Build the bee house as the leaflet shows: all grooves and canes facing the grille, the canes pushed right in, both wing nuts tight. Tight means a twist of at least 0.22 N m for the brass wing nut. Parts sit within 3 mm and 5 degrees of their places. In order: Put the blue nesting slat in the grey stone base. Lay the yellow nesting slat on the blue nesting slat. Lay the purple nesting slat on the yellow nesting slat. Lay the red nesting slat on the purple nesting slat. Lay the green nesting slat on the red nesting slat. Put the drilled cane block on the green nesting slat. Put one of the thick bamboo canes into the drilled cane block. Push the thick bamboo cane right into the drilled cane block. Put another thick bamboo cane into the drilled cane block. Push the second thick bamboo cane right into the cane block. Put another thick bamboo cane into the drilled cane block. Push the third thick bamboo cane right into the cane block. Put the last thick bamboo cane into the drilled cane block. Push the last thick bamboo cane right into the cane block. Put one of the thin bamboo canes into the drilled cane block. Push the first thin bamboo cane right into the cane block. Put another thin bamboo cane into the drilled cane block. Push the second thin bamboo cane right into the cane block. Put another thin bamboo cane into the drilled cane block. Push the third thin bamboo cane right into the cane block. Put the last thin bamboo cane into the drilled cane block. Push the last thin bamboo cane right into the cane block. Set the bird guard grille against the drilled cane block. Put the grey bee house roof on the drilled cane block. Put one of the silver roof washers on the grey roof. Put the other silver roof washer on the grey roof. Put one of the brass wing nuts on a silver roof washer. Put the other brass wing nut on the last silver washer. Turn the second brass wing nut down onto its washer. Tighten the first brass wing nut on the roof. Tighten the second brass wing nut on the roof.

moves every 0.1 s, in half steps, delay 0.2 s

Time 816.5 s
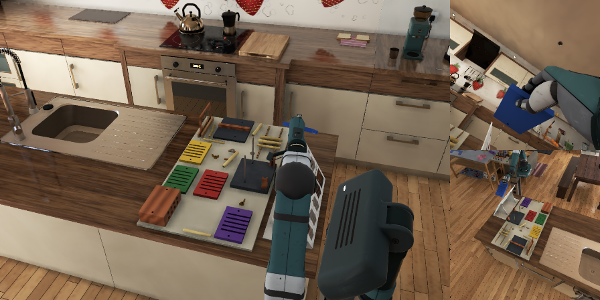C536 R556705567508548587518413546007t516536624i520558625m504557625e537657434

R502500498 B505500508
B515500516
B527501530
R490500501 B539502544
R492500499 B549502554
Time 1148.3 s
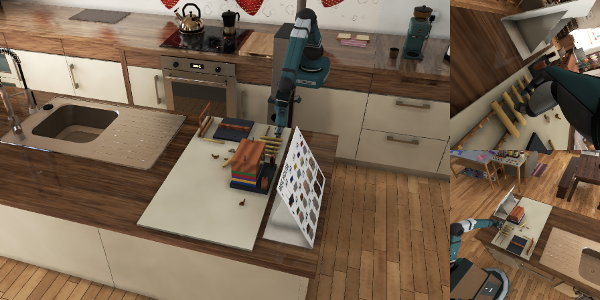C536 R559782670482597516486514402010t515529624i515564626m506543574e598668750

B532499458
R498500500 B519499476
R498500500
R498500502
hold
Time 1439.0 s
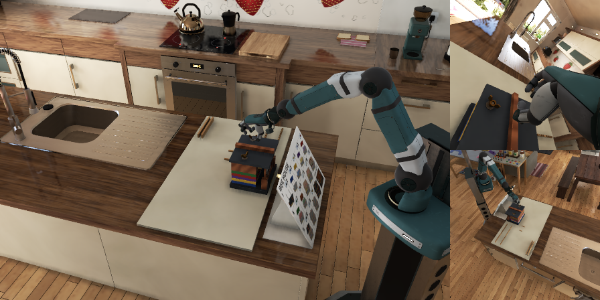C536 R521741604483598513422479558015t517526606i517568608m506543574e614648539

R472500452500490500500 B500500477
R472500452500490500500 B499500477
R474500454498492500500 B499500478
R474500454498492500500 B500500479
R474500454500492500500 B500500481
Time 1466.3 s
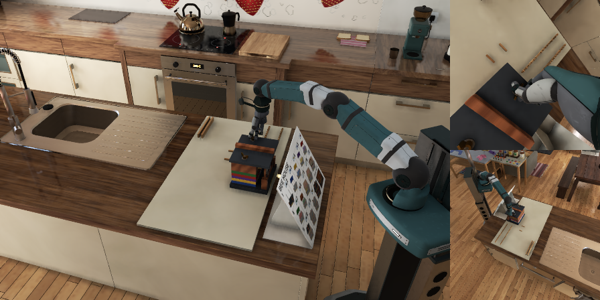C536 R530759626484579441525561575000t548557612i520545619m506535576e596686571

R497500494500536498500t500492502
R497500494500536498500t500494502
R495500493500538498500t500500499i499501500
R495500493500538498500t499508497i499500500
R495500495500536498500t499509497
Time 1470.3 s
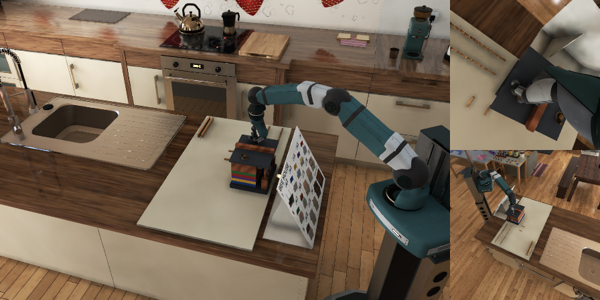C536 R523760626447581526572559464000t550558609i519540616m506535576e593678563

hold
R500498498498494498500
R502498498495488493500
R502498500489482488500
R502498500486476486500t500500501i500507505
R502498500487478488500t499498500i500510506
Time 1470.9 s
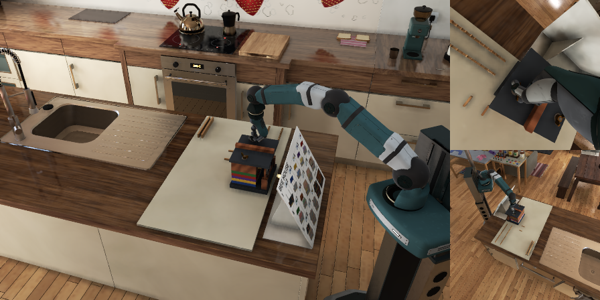C536 R523759625448583521576556467000t550559609i519540616m506535576e593679564

R502496500491484493500t500495502
R502482498495492495500t499499500i501501500
R500474498t500501501i501497499
Ri501497498
R500496500
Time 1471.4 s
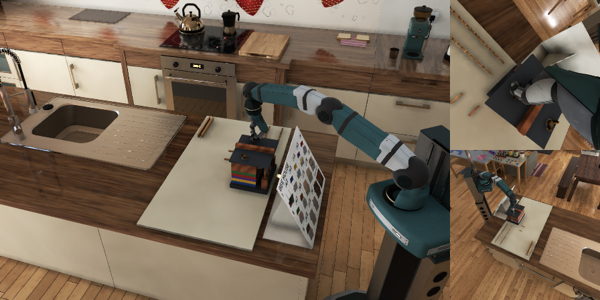C536 R524757625453588506584547473000t549556610i520548621m506535576e590689567

Rt500500501
R500498500
R500494500
R500490502500498500500
R502486502500492502500
R501484504499484504500
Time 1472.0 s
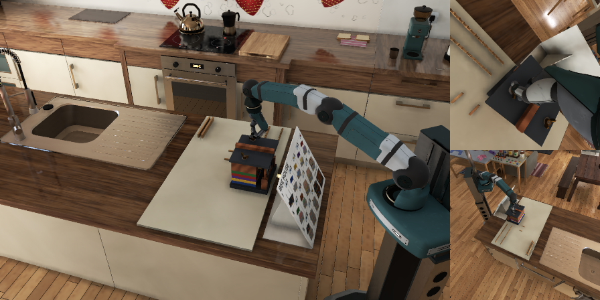C536 R524755625453588506584547473000t549557612i521546619m506535576e590689567

R503488504499474506500
R503494506499464508500
R503494508499456510500
R505492511501450510500
R505492511501446510500
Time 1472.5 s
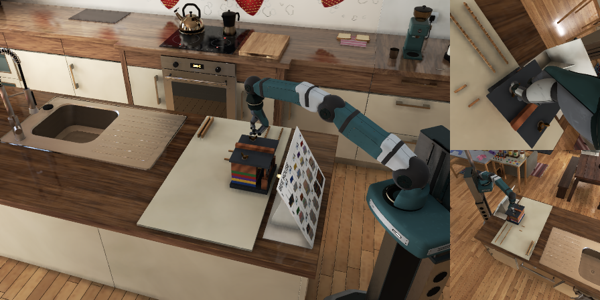C536 R524752625450586498586550486000t549557612i521546619m506535576e592687567

R503492508501446510500
R501494508503446510500
R501494510503446508500
R501492510503446508500
R501494508505446509500
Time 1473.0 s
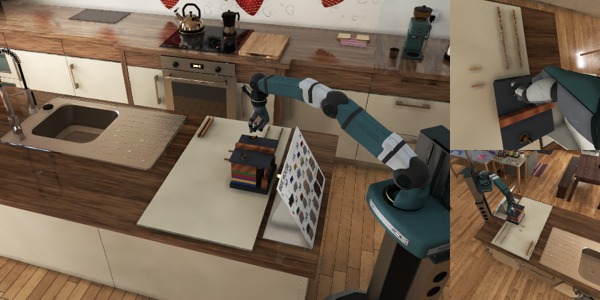C536 R525750627450581470576558531000t549557612i521546619m506535576e595683568

R501494508505446507500
R501496508505446507500
R499498508505446505500
R497498508507444505500
R499498506507444505500
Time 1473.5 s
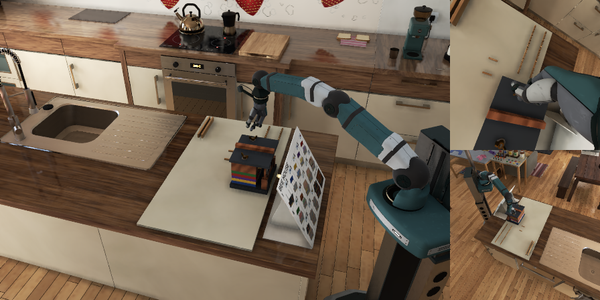C536 R526748629465580451547560565000t549557612i521546619m506535576e596684570

R499498506508446503500
R497498506508448503500
R497502506510446503500
R497502504510446503500
R500500502510446501500
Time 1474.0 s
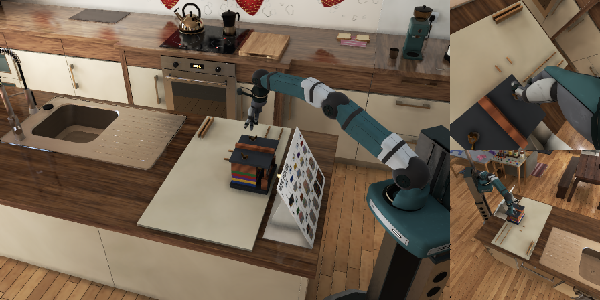C536 R526748630489582444506556582000t549557612i521546619m506535576e595686571

R500502502510446499500
R497504504510446499500
R498506502510446499500
R498506500512446500500
R500506500512446500500
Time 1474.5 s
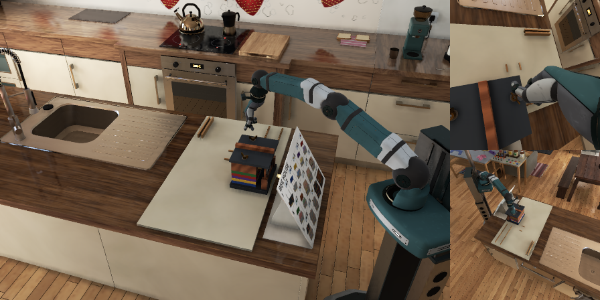C536 R527749632515587453463549579000t549557612i521546619m506535576e595687571

R500506500512448498500
R500506500512448498500
R500506500512446498500
R500506500514446498500
R500508498514448498500
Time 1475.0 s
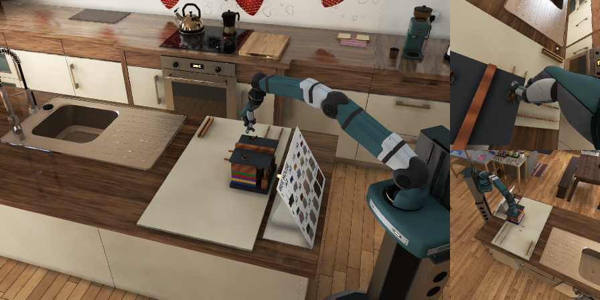C536 R527751633535591476429542556000t549557612i521546619m506535576e595684569

R502508498513452496500
R502504500513458496500
R500504500508470497500
R500502498504484499500
R500500500502494500500
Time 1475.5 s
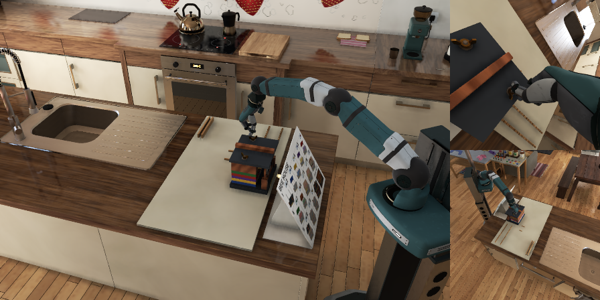C536 R528753634542591506411539524000t549557612i521546619m506535576e596680567

hold
R500500500500500500500
hold
hold
R500504498498496498500
R500508498497494494500
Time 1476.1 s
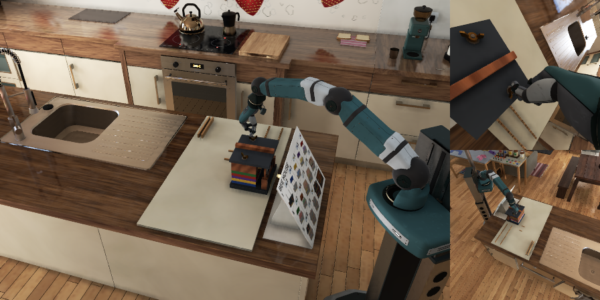C536 R528753634542590512410540518000t549557612i521546619m506535576e596679566

R500514500497492494500
R500520500497492494500
R500522500
R500522500
R502512500503504504500
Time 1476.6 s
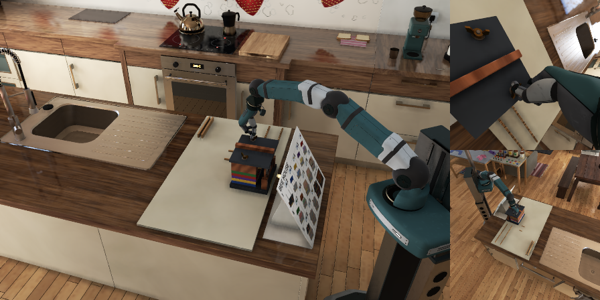C536 R528757634545588512411544512000t549557612i521546619m506535576e594683568

R504502499507508511500
R504498497512514518500t499500500
R506498497517516524500t500496501
R506496497518516529500t499499500
R507496495516516528500t500497501
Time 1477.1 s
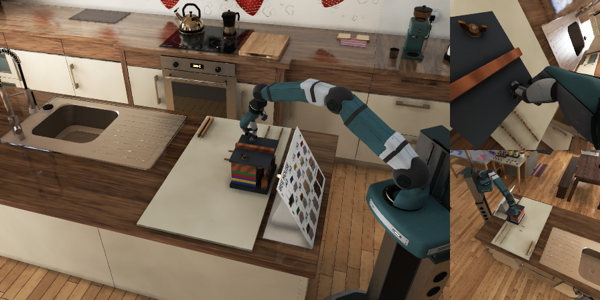C536 R528759634538592514408535521000t549557612i521546619m506535576e596678566

R506500497506518519500t500496501
R504502501493520507500t500495501
R499504504481518493500t499502499
R499504504474516484500t499507497
R499502504472514480500t498510496
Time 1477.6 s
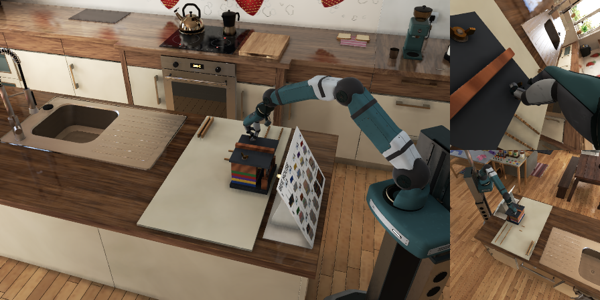C536 R529759633525596516409518537000t549552613i521546619m506535576e602667562

R499502504473514478500t498509496
R499502504474516480500t499504498
R500502502478522483500t499500500i500499500
R502504500483530490500t500496501
R506504499488536496500t500493502i499497500
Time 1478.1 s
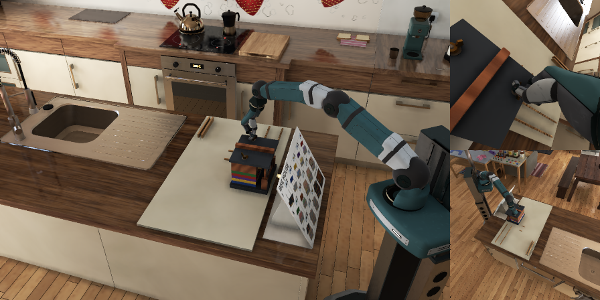C536 R530759633542590486421544543000t549558610i521546619m506535576e595683569

R506502497492538499500t500493502
R507502495494538499500t500495501i499497500
R507502495494536499500t500501499i500497499
R507502495494536499500t499507497i501497498
R507502493492538497500t499511496i501499498
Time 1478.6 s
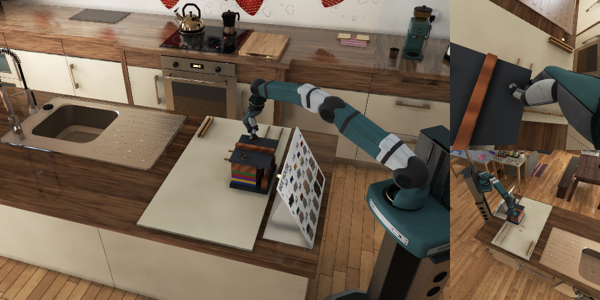C536 R531759632536586464439551561000t550550613i519545621m506535576e594691572

R507502493492538497500t497516493i501501499
R505502495494536497500t496517492i501501499
R503500494494536497500i500500499
R503500496494538497500t497510495i499498499
R500500498494540497500t498502499i499497499
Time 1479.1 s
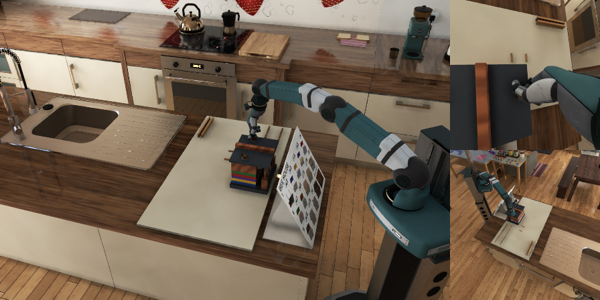C536 R532760630524583450461556573000t549559610i521546620m506535576e595691573

R502502498495538495500t499495502i499496500
R502502498495538495500
R503500496495538495500
R503498492497538496500t499502499i501502500
R501500492498538498500t499503499i502503500
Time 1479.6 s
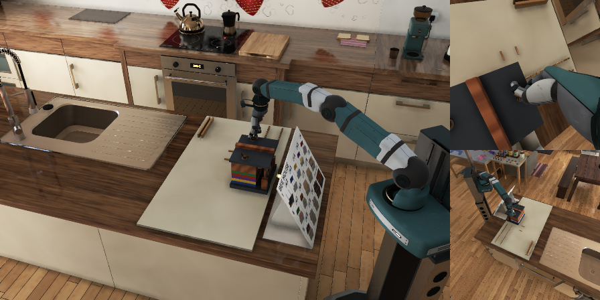C536 R532759629508580440490560579000t550556611i520544620m506535576e595690573

R501500492500538498500i502504500
R501498492500538498500t499503499i501503500
R499500494500538498500t499503499i500501500
R499500496500538500500t499503499i499499501
R497500496500538500500
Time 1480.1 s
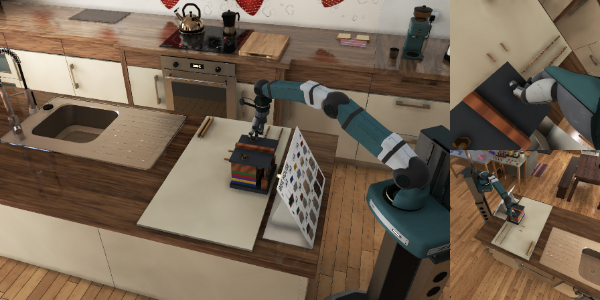C536 R531759626486579440522562576000t552554611i522547619m506535576e596686571

R497500494500538498500
R497500494500538498500
R497500494500538498500
R497500496500538498500
R497500496500536498500
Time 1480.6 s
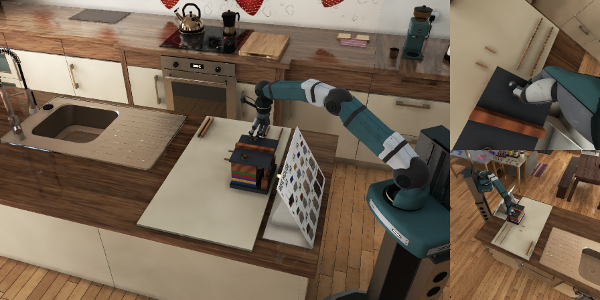C536 R530759625469579448545561565000t553553612i521546620m506535576e597681569

R497500496500532498500
R496500497500524498500
R496500499500516500500
R498500500
R498500500500502500500
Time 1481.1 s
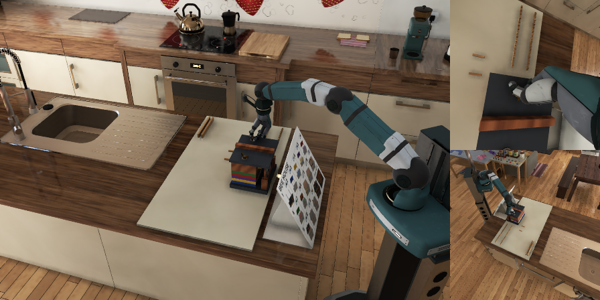C536 R529759624456580460564560548000t553553612i521546620m506535576e597679568

hold
hold
R498500500500504500500
R498500500500510500500
R496500499500518498500
R496500497500524498500
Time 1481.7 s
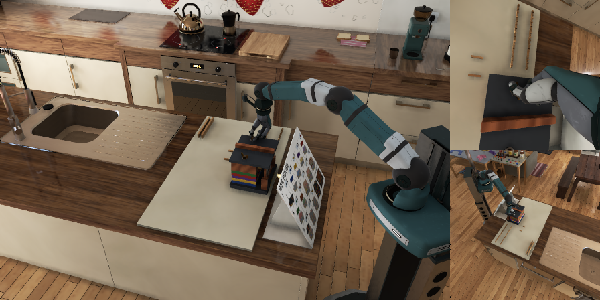C536 R529759624455580461566560546000t553553612i521547620m506535576e597679567

R496500497500528498500
R494500499500528498500
R496500499498520498500
R498500500498514498500
hold
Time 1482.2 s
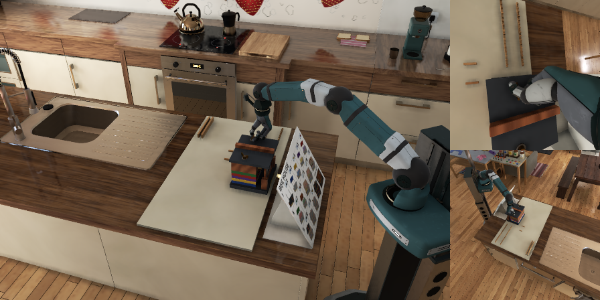C536 R527759624449581472575558530000t553553612i521547620m506535576e596678566

hold
R500500502500504500500
R498500502500508500500
R496500499500514498500
R496500499499518496500
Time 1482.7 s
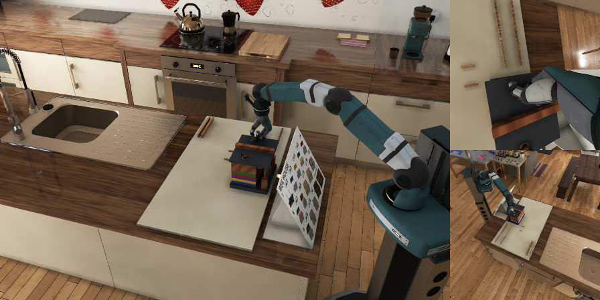C536 R527759624448581474577558526000t553553612i521547620m506535576e596679566

R496500499499516496500
R498500502500512498500
hold
hold
R498500502500504498500
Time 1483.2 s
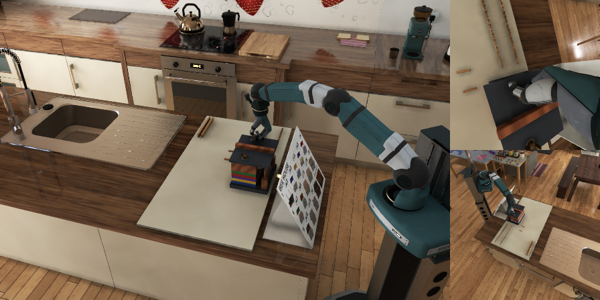C536 R527759624447583480581556516000t553552612i521547620m506535576e595680566

R498500502498508498500
R498500502499514496500
R496500501497518494500
R496500501497516494500
R498500502499512496500
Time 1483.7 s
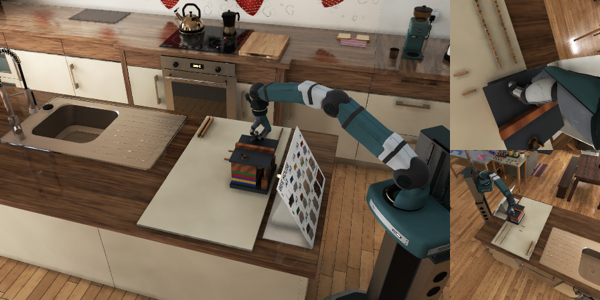C536 R526759624448584483584554509000t553552612i521547620m506535576e594681567

hold
hold
R500500502498504498500
R498500502499508496500
R496500501499514494500
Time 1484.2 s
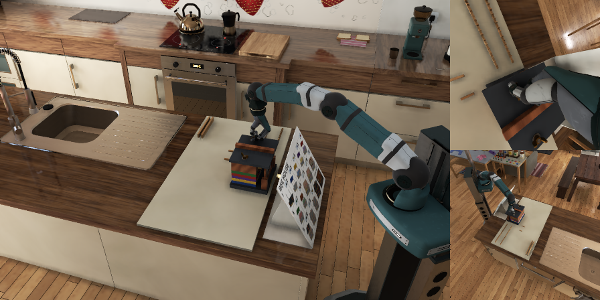C536 R526759624449585485585552503000t553552612i521547621m506535576e593684567

R496500501499518494500
R498502502499516494500
R498502502501512496500
Rt498508497i500496498
Rt498509497i499493497
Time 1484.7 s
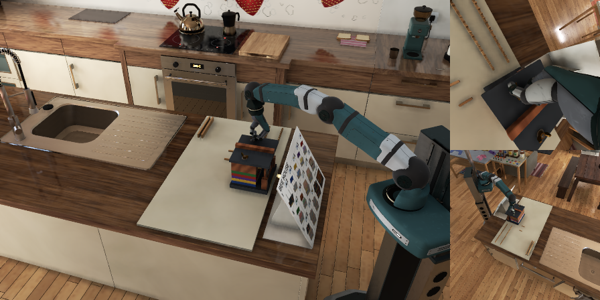C536 R525759624452587490588548492000t554551613i521548621m506535576e591689568

Rt498510496i499491496
Rt498510496i499490495
R499502504500502500500t498508497i500489494
R497502504500506498500t498507497i499488493
R497502504502510498500
R496502503502510498500
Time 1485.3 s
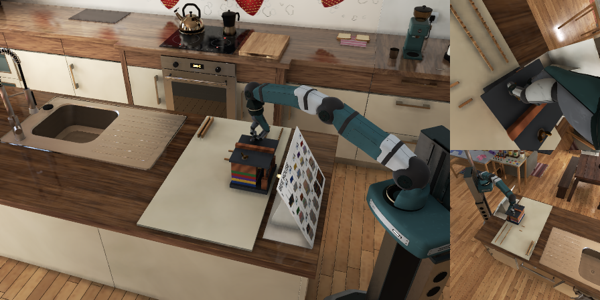C536 R525759624452587491588547491000t555550614i521546620m506535576e591689568

R496500503502510500500
hold
hold
R499502506500496502500
R499502506501488504500
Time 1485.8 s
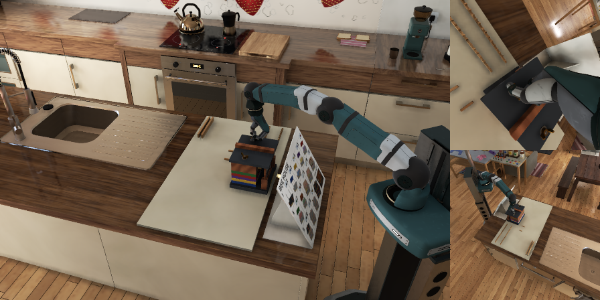C536 R525759624452588495587547485000t555549614i520546620m506535576e590689568

R503502504501474508500
R505502505502462512500
R505500505504460513500
R505498505505462511500t499504499i500502501
R504496503503472508500t499501499i500504502
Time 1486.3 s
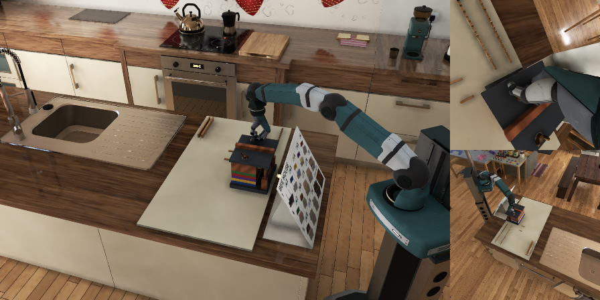C536 R526759624449585487585552502000t554552613i520544619m506535576e593684567

R504492503501484504500t500498501i501506502
R502478500500492502500t500499500i501505501
R500462498500494502500t499502499i500501500
R500468498500494500500t499503499i500497499
R502488498500496500500t499503499
